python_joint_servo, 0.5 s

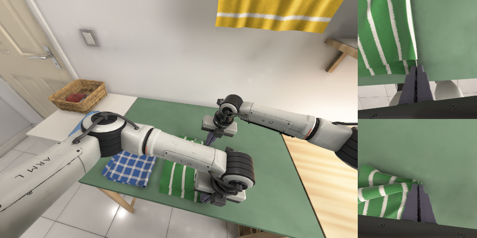R joints 70 35 -84 89 -109 74 66, 521 -143 810, 13 12 -99, -19 -97 -14, 2. L joints 74 -10 -101 94 -106 91 94, 282 -91 810, 4 13 -99, -21 -97 -14, 2. Torso joints 368. Base. Head 0 45. Camera 151 0 1339, 71 0 -71, 0 -100 0
right.servo_j([1.213, 0.613, -1.465, 1.558, -1.896, 1.296, 1.156])
right.gripper.move(0.002)
left.servo_j([1.293, -0.183, -1.760, 1.632, -1.850, 1.593, 1.640])
left.gripper.move(0.002)
torso.move(0.368)
base.move(0.000, 0.000, 0.000)
head.move(0.001, 0.784)

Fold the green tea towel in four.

right.servo_j([1.208, 0.636, -1.464, 1.568, -1.895, 1.291, 1.144])
right.gripper.move(0.028)
left.servo_j([1.287, -0.213, -1.761, 1.600, -1.850, 1.592, 1.638])
left.gripper.move(0.026)
